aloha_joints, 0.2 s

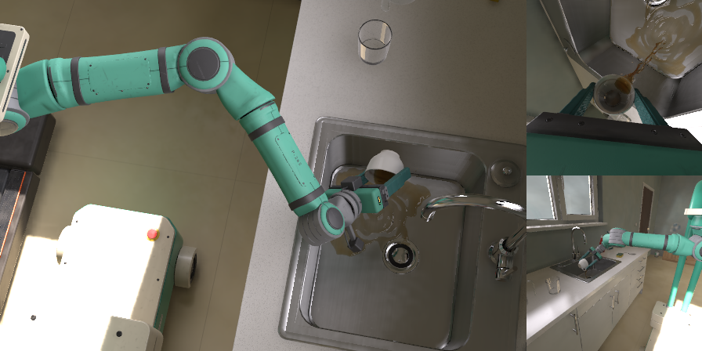R joints 68 94 111 74 129 91 21, 123 -804 972, 67 -43 -61, 3 83 -56, 87. Camera -446 -751 2585, 31 13 -94, 19 -98 -7
[1.179, 1.647, 1.946, 1.292, 2.254, 1.580, 0.358, 0.68]

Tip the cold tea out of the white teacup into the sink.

[1.230, 1.652, 2.029, 1.304, 2.324, 1.645, 0.344, 0.60]
